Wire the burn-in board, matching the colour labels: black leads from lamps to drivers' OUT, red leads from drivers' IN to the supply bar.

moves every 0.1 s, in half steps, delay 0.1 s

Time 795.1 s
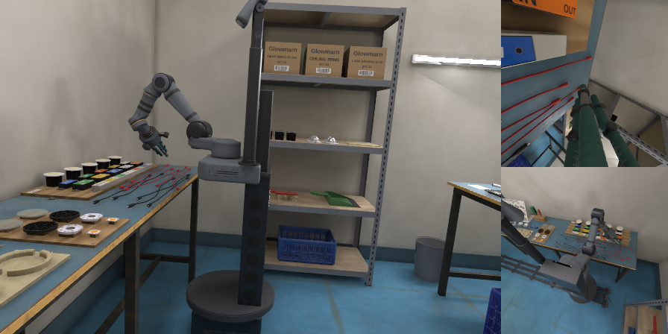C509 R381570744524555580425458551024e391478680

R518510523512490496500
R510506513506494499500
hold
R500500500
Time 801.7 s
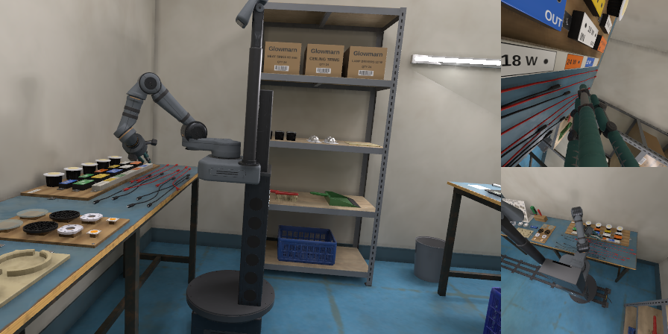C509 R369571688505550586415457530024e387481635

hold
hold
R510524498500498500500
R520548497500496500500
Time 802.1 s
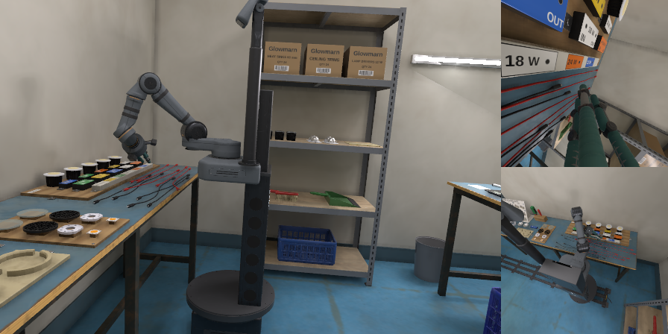C509 R370573688505550586415457530024e386482634

R520560497500496500500
R518560497498496500500
R512550498
R506538499
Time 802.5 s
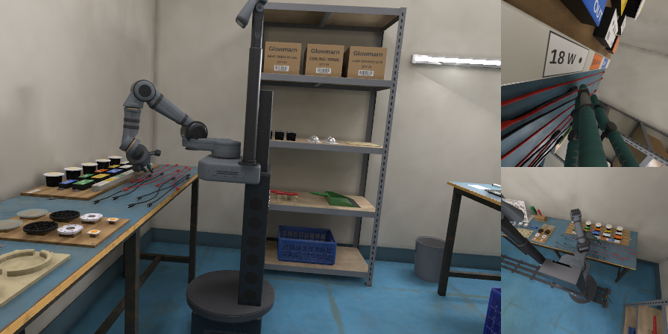C509 R374586687503550587414456527024e381491628

R502528500
R500518500
R500514500
hold
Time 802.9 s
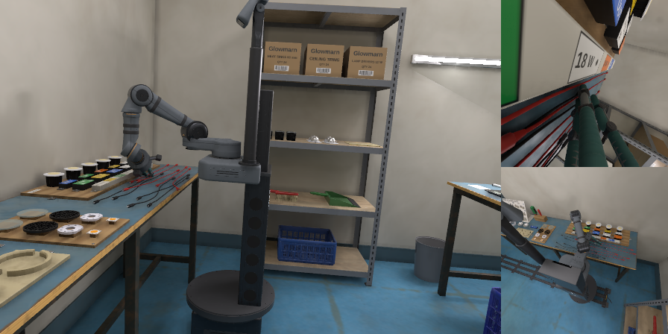C509 R374589687502549587415455527023e379494627

hold
hold
hold
R498512500495500497476
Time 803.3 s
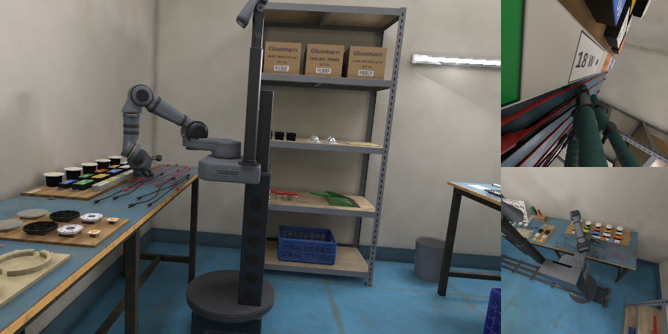C509 R374589687502549587415455527023e380494627

hold
hold
R498512500495498497500
hold
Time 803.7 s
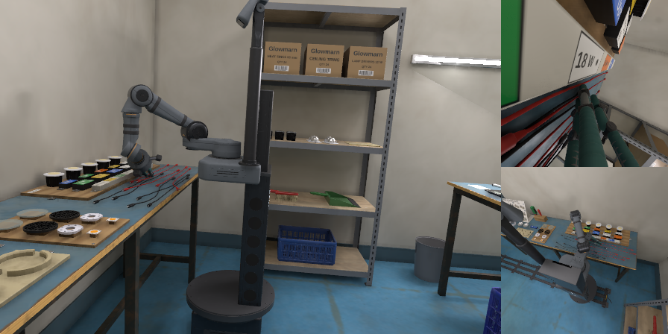C509 R374589687502549587415455527023e380494627

hold
hold
hold
hold
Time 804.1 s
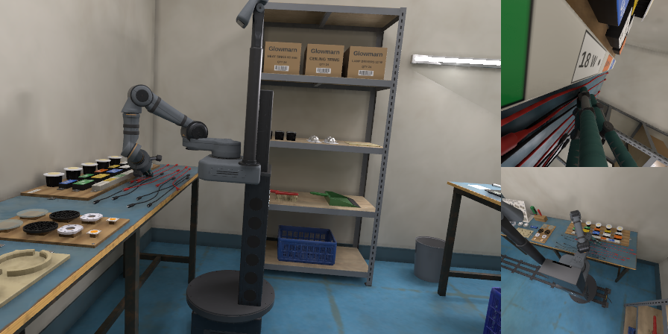C509 R374589687502549587414456527013e380494627

hold
hold
hold
R495484493492500499500
R491458481484502499500
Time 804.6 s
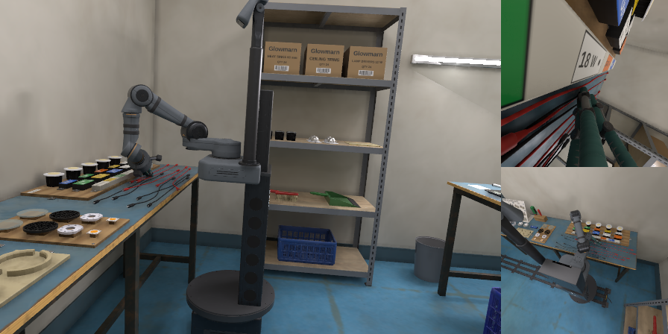C509 R374589687502550587414457528012e381492628

R486428464474506500500
R480410442466508502500
R473414423460510503500
R467426410456512503500
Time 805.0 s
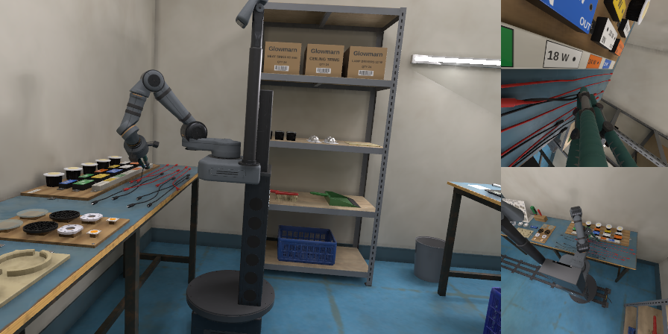C509 R371575679505566575416462538012e393475636

R462436405454512504500
R457444402452512506500
R453454400451512508500
R447460397451512508500
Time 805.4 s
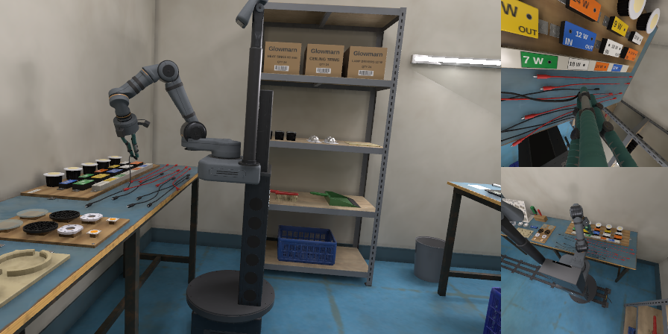C509 R362559656507590543422478558012e405465643

R439468401451512508500
R433476402451512510500
R428484404449512512500
R422492407450512514500
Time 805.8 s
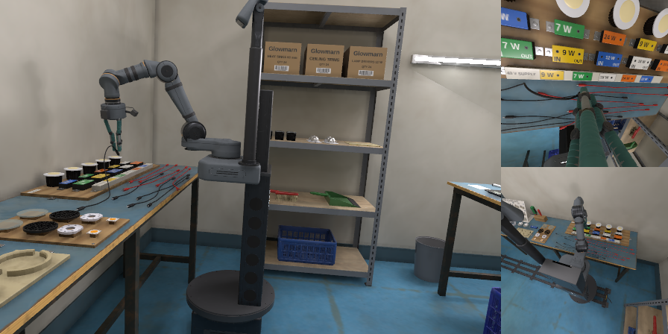C509 R348552634503600508429497570012e400468645

R417506414450514516500
R414522421452514516500
R418546430454512518500
R423568440456512517500
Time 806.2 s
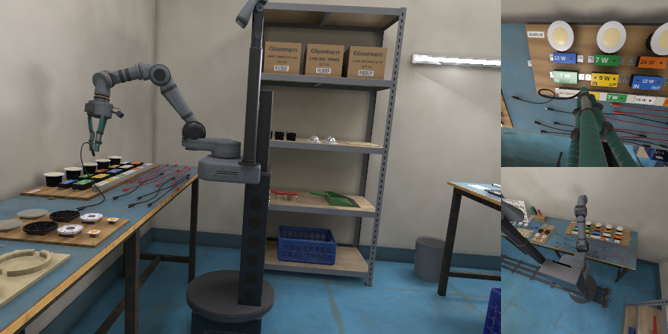C509 R333554618493597477434513574012e394471647

R443576459466510514500
R462572480479506509500
R480558489489504508500
R489542494493504505500
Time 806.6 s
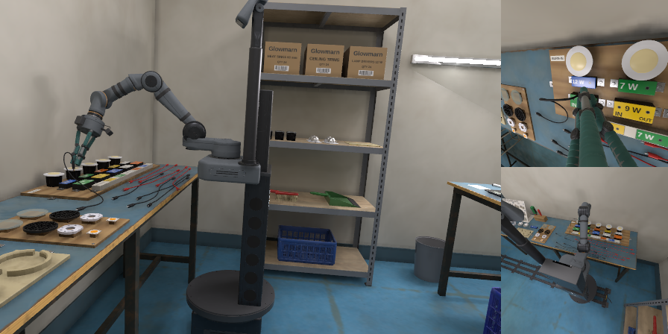C509 R319570608482587455437525574012e384480651

R497524496
hold
hold
hold
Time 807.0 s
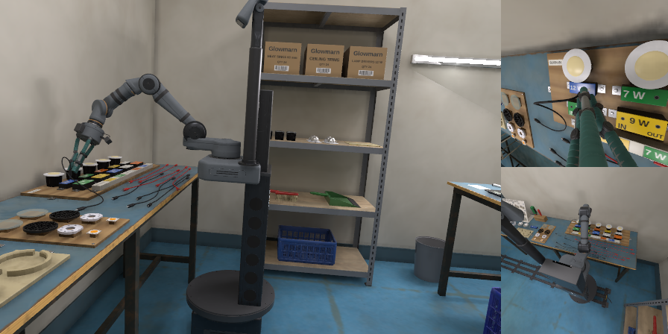C509 R318574607479586453438526574012e383481651

hold
hold
R500500500
hold
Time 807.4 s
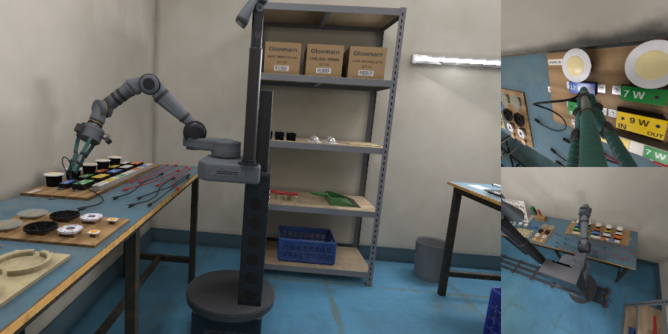C509 R318574607480586453438526574012e383481651

R503504504
R510510509502500500500
R508512509
R500510502
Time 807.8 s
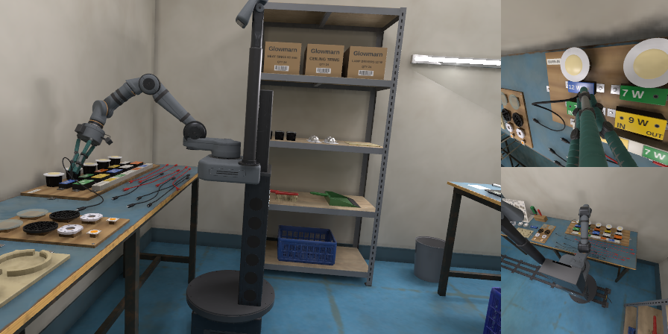C509 R319576609480586454438525574012e383481652

R495512497
R493512495
R493508497
R498508498
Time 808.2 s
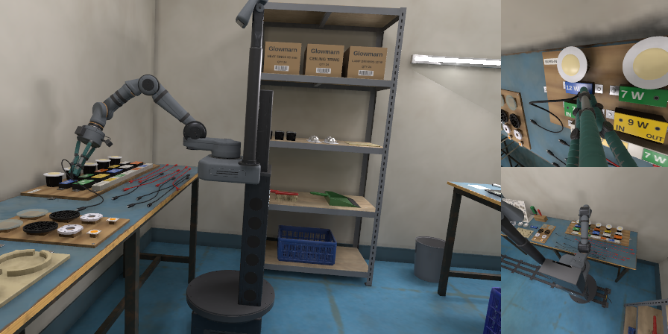C509 R319578608480586454438525574012e382482651

hold
R500508500
hold
hold
R502522498
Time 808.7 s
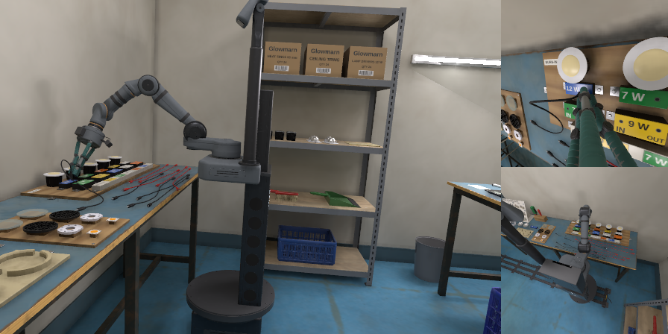C509 R318578608479586453438525574012e382482651

R503534495
R504534497
hold
R499498494
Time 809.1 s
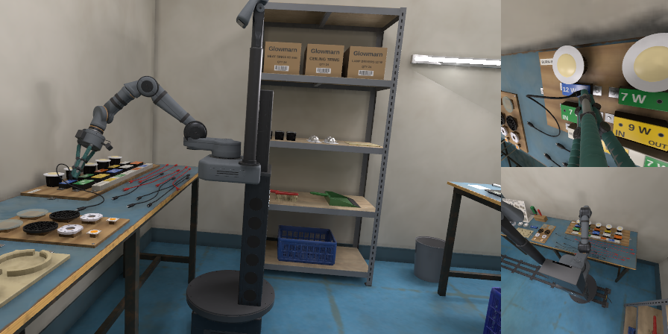C509 R319582608479586453438525574002e381483651

R499484494
R499482494
hold
hold
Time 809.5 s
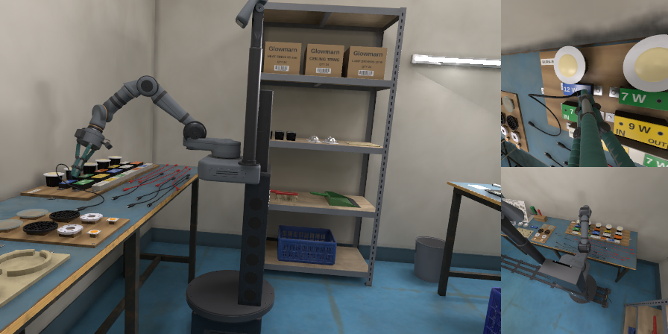C509 R319580608480586454438525574002e382483651

hold
R500500500
hold
R500500500500500500520
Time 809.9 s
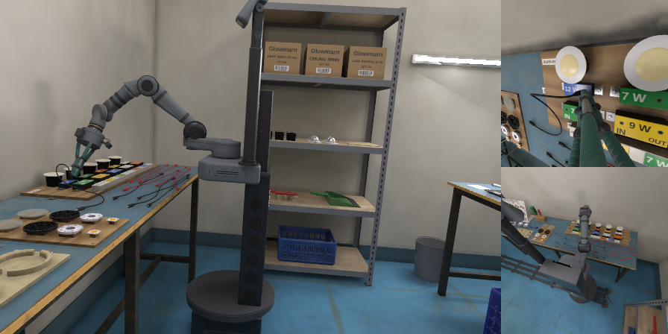C509 R319580608480586454438525574002e382483651

hold
hold
hold
hold
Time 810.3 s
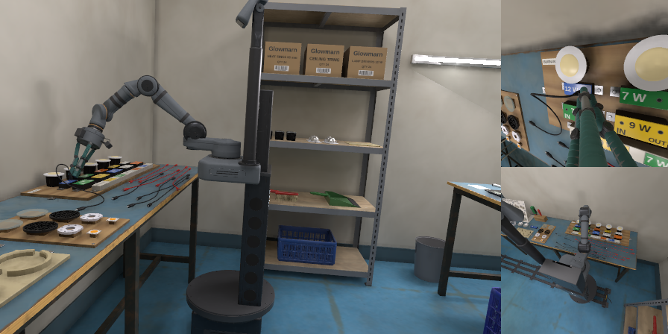C509 R319580608480586454438525574021e382483651

hold
hold
R497492496
R497482492
R497482494502500500500
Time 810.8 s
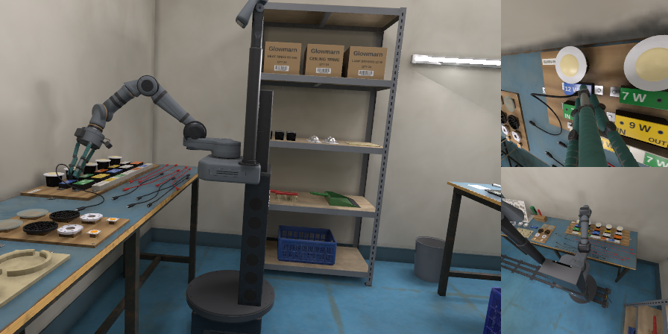C509 R318578607480586454438525574022e382482650

hold
hold
hold
R500500500
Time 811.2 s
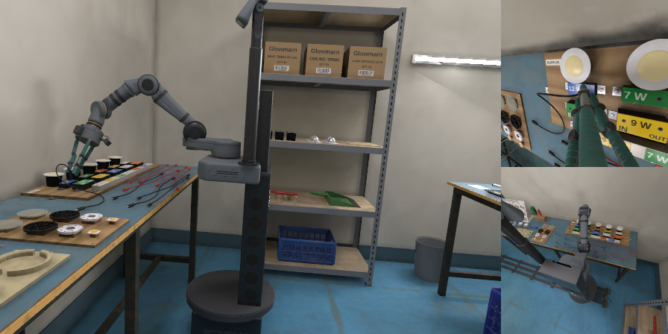C509 R318577607480587454438525574022e382482650

R500500498500500500478
R500498498
R500498498
hold
hold
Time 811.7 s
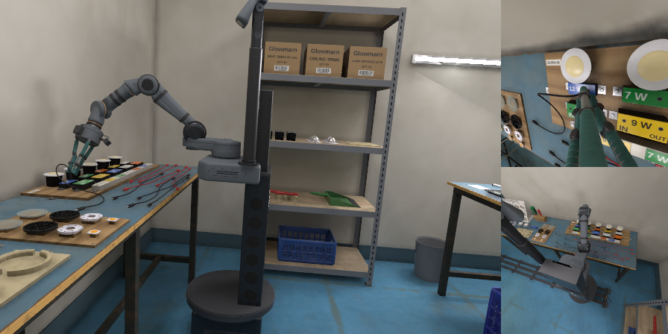C509 R318576606480587454438525574011e382482650

hold
hold
hold
R500500498500500500516
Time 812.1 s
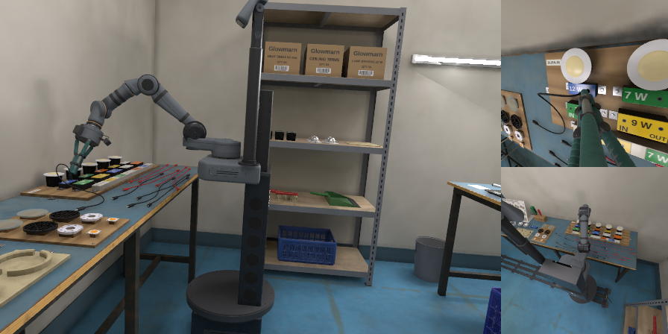C509 R318576606480587454438525574002e382482650

hold
hold
hold
hold
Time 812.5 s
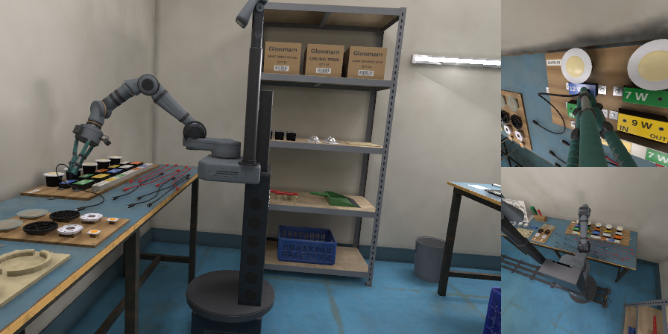C509 R318576606480587454438525574020e382482650

hold
R500500500504500499500
R500500498513498496500
R499500492525496494500
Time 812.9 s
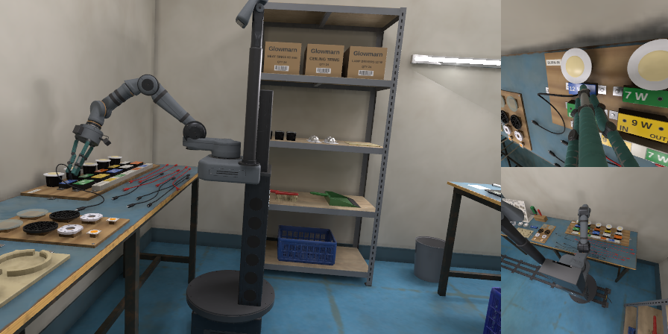C509 R318576606481588456438523575022e382482648

R499502492532498495500
R499502494528500495500
R500500498516500497500
hold
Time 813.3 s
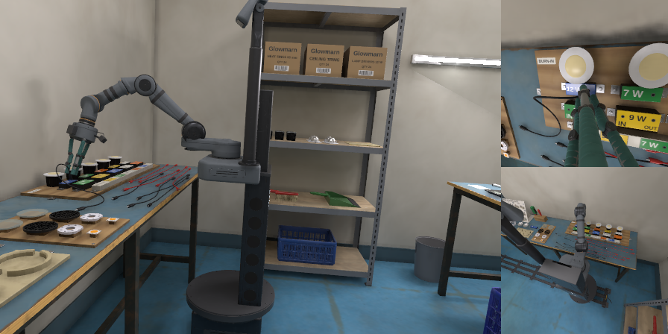C509 R318576605485595473437512577022e381483639

hold
hold
R500500500500500500478
hold
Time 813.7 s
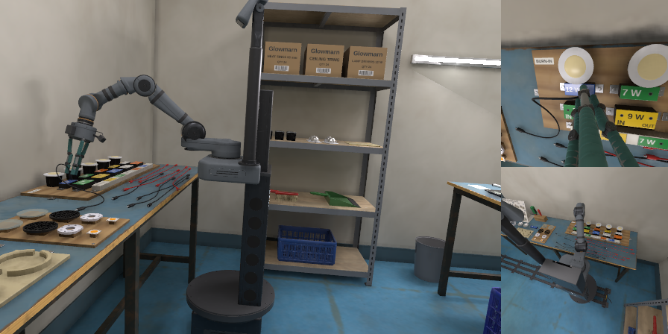C509 R318576605485596475437510577022e381483638

hold
hold
hold
hold
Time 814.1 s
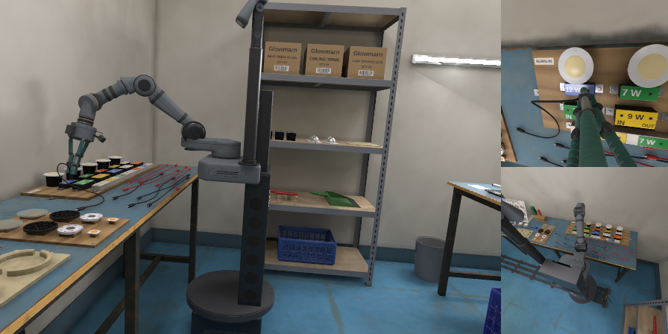C509 R318576605485596475437510577010e381483638

hold
hold
R503502504486498502500
R503502508474498504500
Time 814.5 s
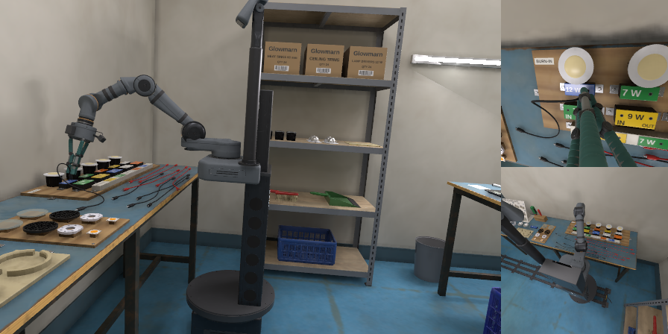C509 R318576605484594471437512576010e382483640

R504502512470500503500
R502506512472500503500
R501522506484500503500
R502538502496500501500
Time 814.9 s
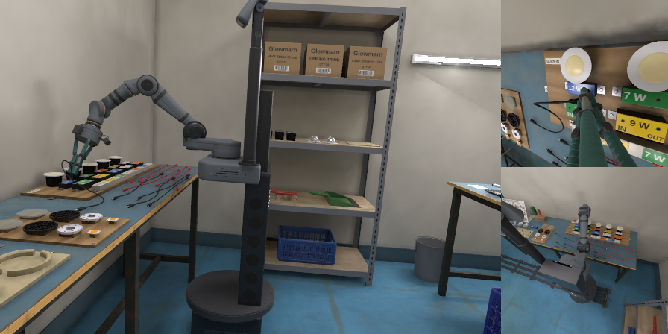C509 R318577607481586453436525573009e381482651

R502542498
hold
R502516500
R502502502
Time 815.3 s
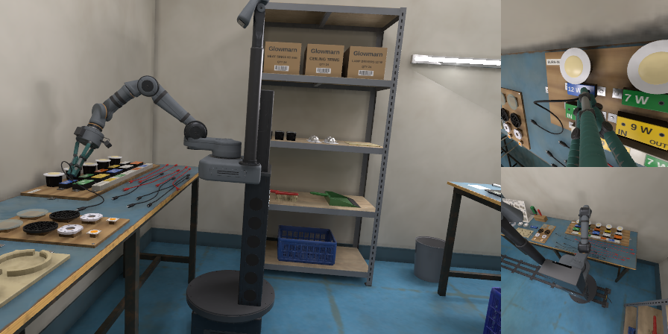C509 R318578607480586452436525573010e381483651

R502498502
hold
hold
hold
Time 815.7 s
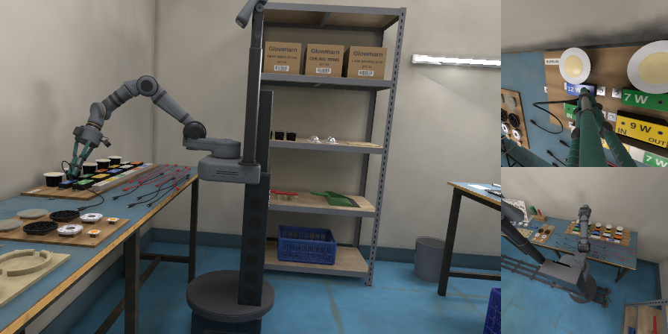C509 R318578607481587454436525573009e381483650

hold
hold
hold
R500498502500500500514
hold
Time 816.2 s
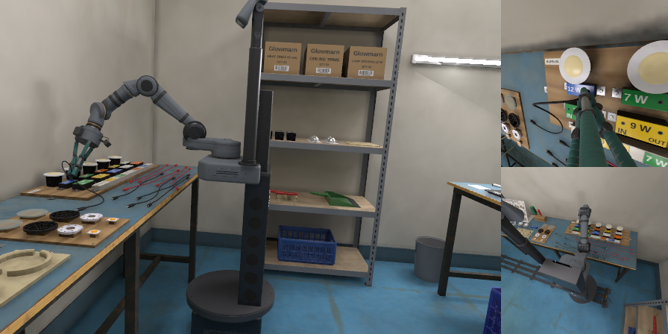C509 R318578607481587454436525573009e381483650

hold
hold
hold
hold
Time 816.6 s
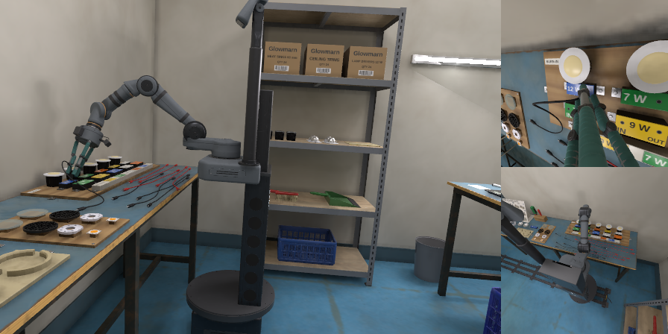C509 R318578607481587454436525573024e381483650

R502492502502502500500
R510468509504508497500
R520442513507516495500
R534422509515530491500
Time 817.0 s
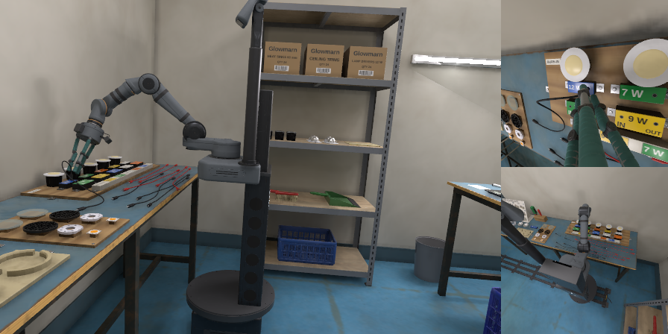C509 R320571609480588457441524577024e386478650

R540420495520542487500
R538434482522548484500
R535452476521548482500
R534462472519548481500
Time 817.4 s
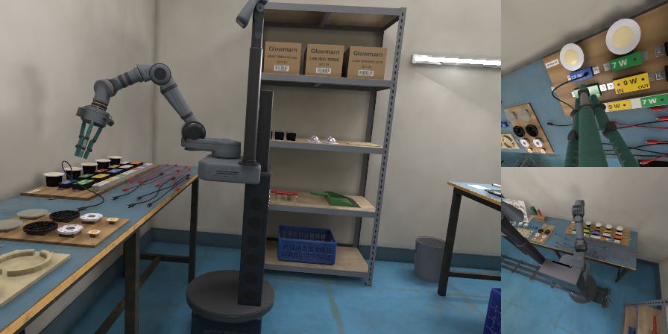C509 R327557607478594475468517593024e396470642

R537470468519550481500
R541480463517550479500
R542488457512548476500
R541494455510548474500
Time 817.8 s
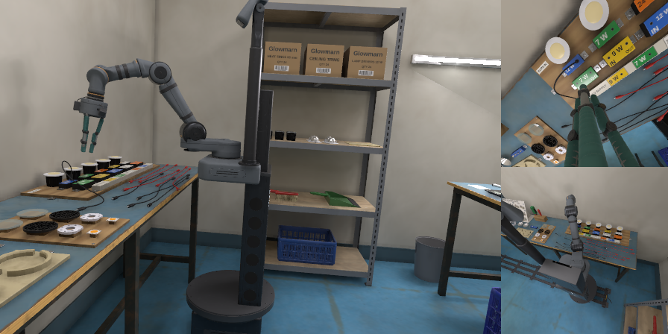C509 R336551599487599493507507599024e399470629

R541498455508548474500
R541500451506548475500
R539502451504548475500
R535506452502548475500
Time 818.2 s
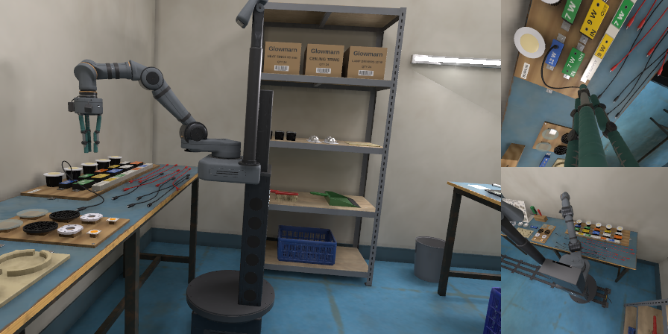C509 R345550588508600500547496588024e392479615

R532510450498548474500
R530512448496546474500
R526514449494546475500
R526516449490548475500
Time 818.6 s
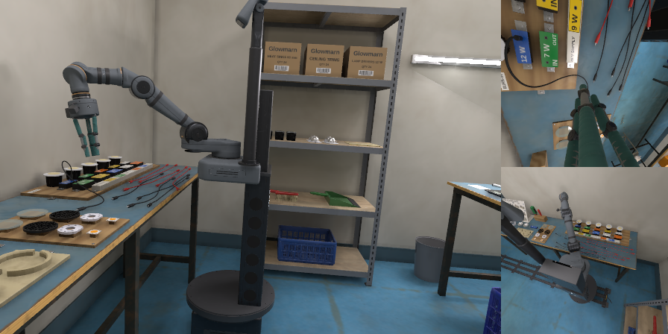C509 R352553577526596492574486566024e385489610

R526516449488548478500
R524516449487548480500
R522516448483548481500
R520516450481548481500
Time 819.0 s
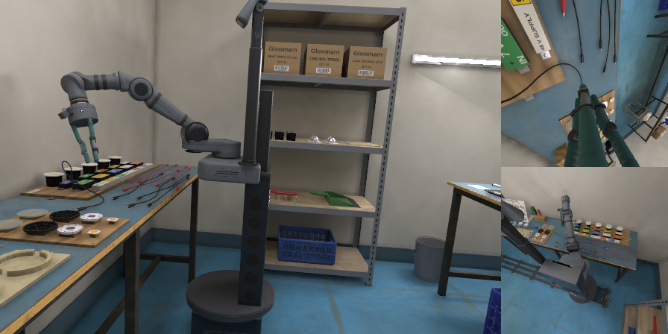C509 R358556565535589471590477537024e386487610

R518518450481548483500
R516520449480548487500
R516520447478548489500
R514520447476548490500
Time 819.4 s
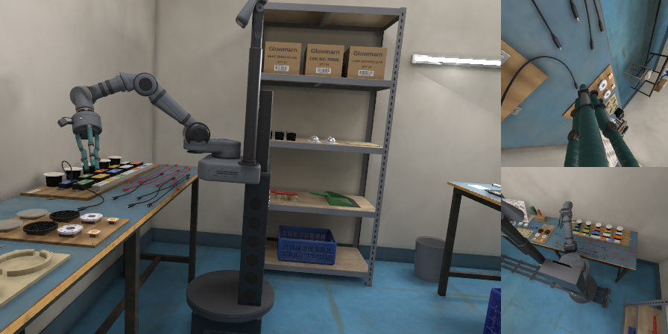C509 R361561553530579446595469507024e392482612

R512522449476548492500
R510524450477548494500
R512524449475548496500
R512524451476548500500
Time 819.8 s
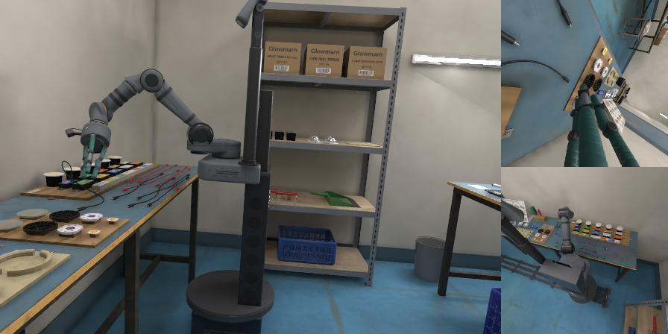C509 R364566542510564424590461479024e399479610

R513524455478546502500
R512522462482538501500e540510469
R509518470486530502500
R507512479490522504500
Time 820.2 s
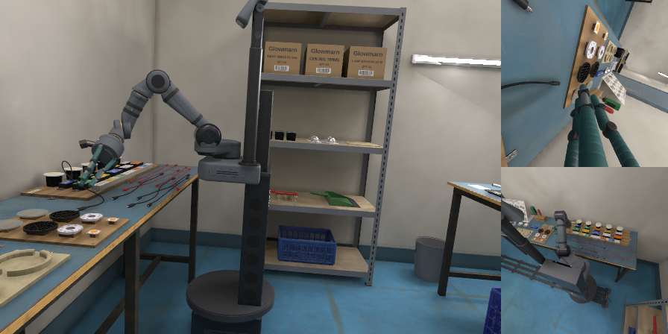C509 R366570533486552416581457460024e406481604

R504508487494516503500
hold
R502502500
hold
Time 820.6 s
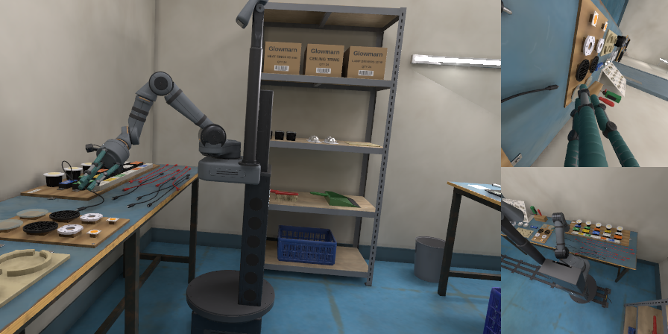C509 R367571531480550416578457455024e408482601

hold
hold
R493524509500506500500
R487548520500514500500
R487558522500516500500
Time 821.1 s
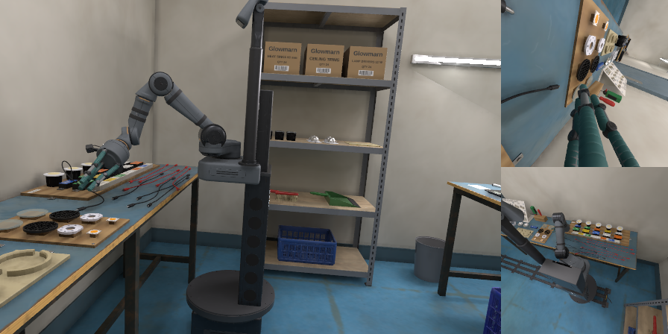C509 R366573532478550416578457454024e407484601

R491558520502512500500
R492550513502508500500
R495538507500504500500
R498526502500502500500
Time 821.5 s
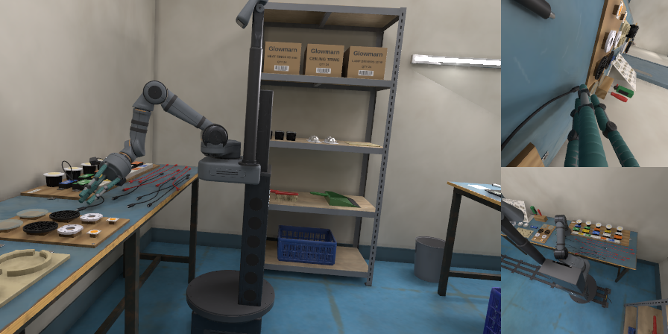C509 R364586536471550419573457447024e402494601

R500518500
R500510500
hold
hold
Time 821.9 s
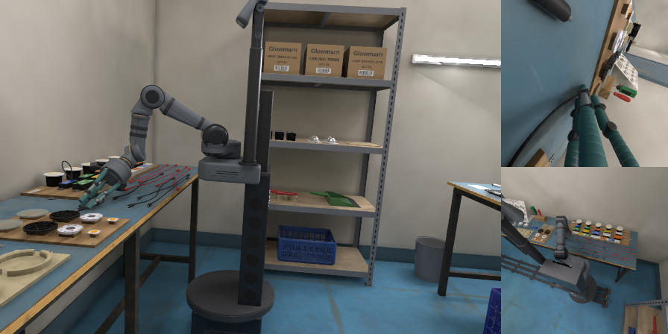C509 R364589537470550419573457447024e401496601

R500508500502500500490
R500508500502500500490
R500508500502500500490
R496506501502502500482
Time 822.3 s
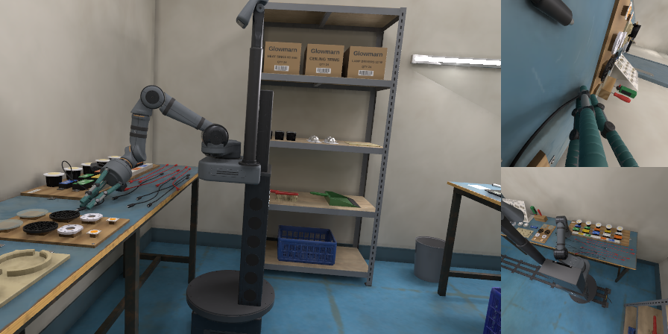C509 R364590536470550419573457447014e401496600

hold
R494498503502500500500
R496476511504498499500
R498448525508496497500
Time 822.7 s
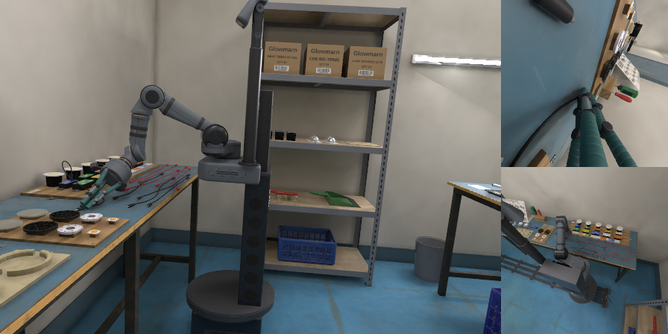C509 R363589537470551419572457446010e401496601

R499424553513490496500
R495416580515486495500
R491426603517482495500
R493442615517478495500
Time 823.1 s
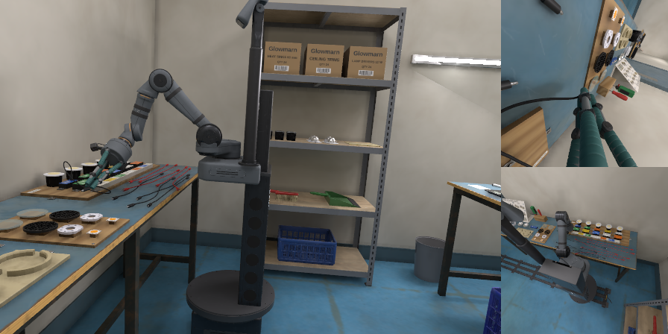C509 R362571554479561424576461448009e408475613

R492452621517478495500
R492458623517478495500
R490460625517478495500
R489462628520478497500
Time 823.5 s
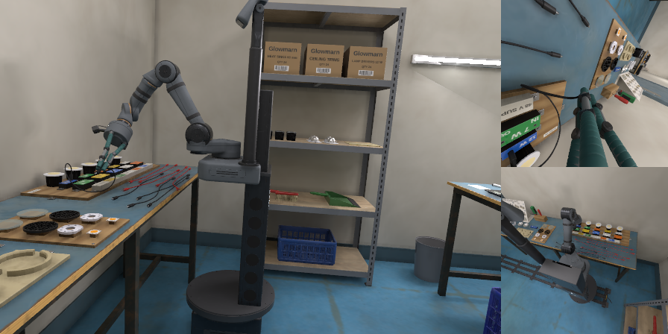C509 R361561580492571430583466455009e409468629

R487466628524478496500e494494548
R484470626526478498500
R481474629528478499500
R477476631531478501500
